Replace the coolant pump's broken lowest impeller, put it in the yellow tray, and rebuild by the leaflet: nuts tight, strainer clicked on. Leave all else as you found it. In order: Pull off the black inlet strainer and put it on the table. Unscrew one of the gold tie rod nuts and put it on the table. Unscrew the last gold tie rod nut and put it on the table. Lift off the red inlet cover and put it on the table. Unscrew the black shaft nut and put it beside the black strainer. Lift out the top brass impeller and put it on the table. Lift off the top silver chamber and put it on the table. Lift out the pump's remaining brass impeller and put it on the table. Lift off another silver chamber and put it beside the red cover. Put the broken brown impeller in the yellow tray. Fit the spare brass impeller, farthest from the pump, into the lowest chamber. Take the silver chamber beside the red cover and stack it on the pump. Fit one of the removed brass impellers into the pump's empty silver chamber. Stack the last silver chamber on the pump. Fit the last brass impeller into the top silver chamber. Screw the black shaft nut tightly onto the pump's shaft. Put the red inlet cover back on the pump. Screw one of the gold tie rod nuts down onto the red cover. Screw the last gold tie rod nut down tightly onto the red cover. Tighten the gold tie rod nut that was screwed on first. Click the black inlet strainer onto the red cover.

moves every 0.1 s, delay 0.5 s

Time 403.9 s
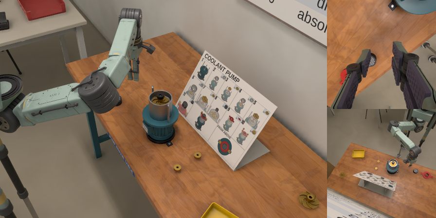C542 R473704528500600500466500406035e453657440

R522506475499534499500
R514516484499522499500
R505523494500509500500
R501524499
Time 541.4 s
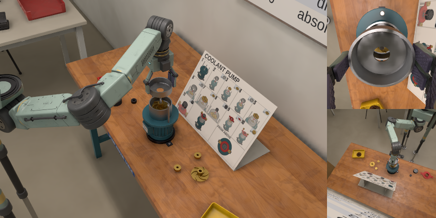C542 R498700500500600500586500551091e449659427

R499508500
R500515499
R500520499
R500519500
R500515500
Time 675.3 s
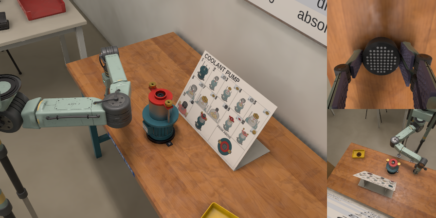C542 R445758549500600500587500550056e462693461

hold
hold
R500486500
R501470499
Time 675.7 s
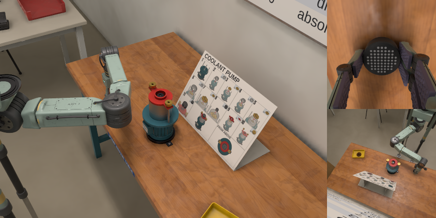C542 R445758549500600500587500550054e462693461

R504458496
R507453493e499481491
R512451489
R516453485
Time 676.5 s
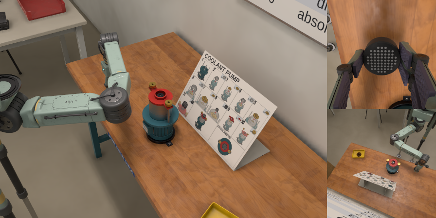C542 R447738547500600500587500550054e462685458

R528465474
R530467472
R531470471
R533472470500499500500
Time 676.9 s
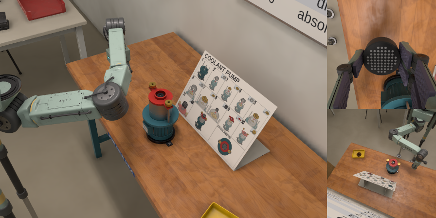C542 R456718539500600500587500550054e460674451

R534476468
R536479467e488482484
R537484466e488483485
R536491466
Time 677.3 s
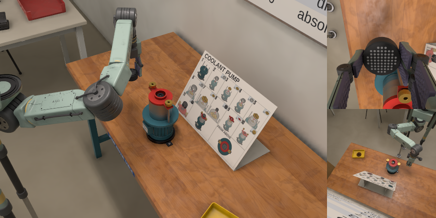C542 R469702526500600500587500550054e456666441

R531505470
R525516477
R514519488
R505516495
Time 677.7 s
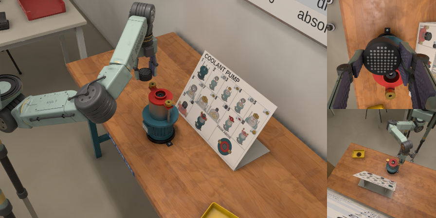C542 R485692512499600500586500550054e452661434

R501509499
R500503500
hold
hold
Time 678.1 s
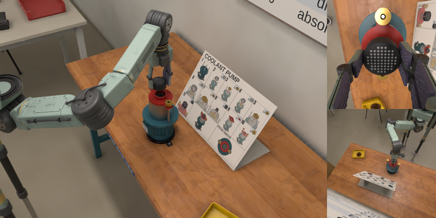C542 R497695501499600500586501550054e451662429

R500504500
R500508500
R500510500500499500500
R500509500
R499509500
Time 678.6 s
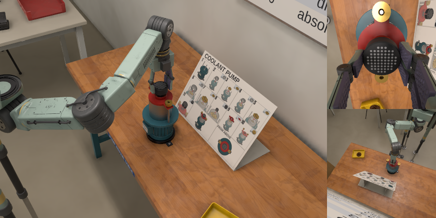C542 R498699500500600500586500550054e451664427

R499509500
R500509500
R500508500
R500509500
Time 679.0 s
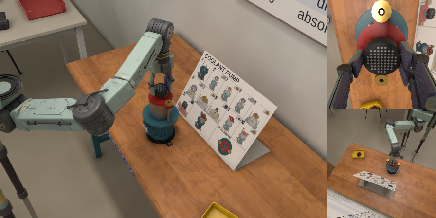C542 R498701500500600500586500551054e452666427

R500512500
R500508500
R500503500
R500500500
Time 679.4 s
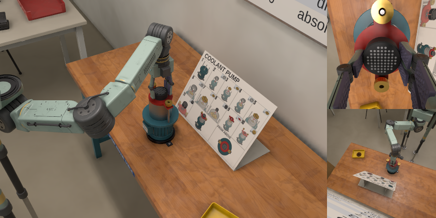C542 R498705500500600500586500551054e452668426

R500497500
hold
hold
R500500500500500500500
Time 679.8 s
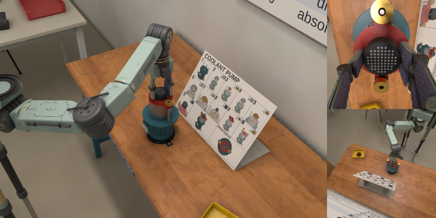C542 R498705500500600500586500551054e452668426

hold
hold
hold
R500500500500500500512
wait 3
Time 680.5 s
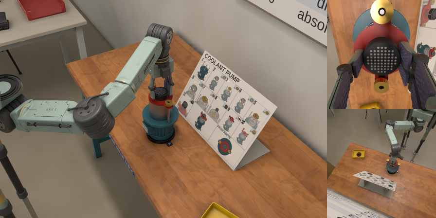C542 R498705500500600500586500551054e452668426

R500494500
R500481500
R500467500500500500524
R499457500
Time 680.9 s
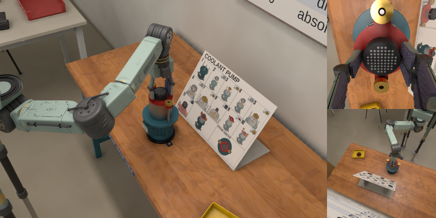C542 R498705500500600500586500551064e452668426

R500453500
R500456500
R500465501
R500476500
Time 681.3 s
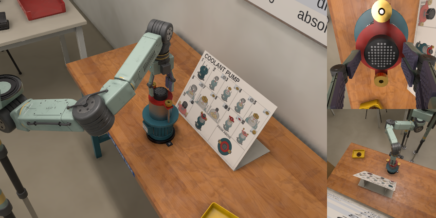C542 R498700500500600500586500551066e451666426

R500485500
hold
hold
hold
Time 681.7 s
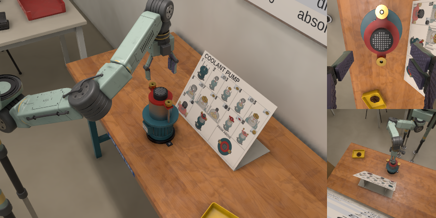C542 R498680500500600500586500551090e450656432

hold
hold
hold
hold
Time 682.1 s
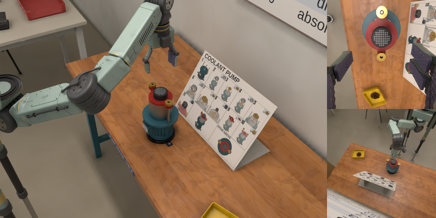C542 R498675500500600500586500551090e449653435

hold
hold
hold
hold
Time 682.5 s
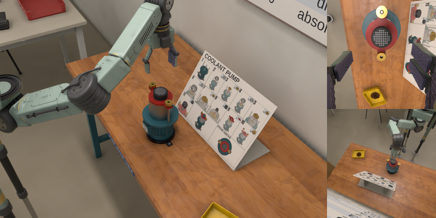C542 R498675500500600500586500551090e449653435

hold
hold
hold
hold
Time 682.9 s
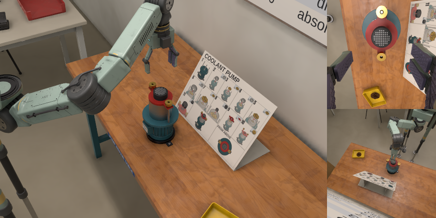C542 R498675500500600500586500551090e449653434

done
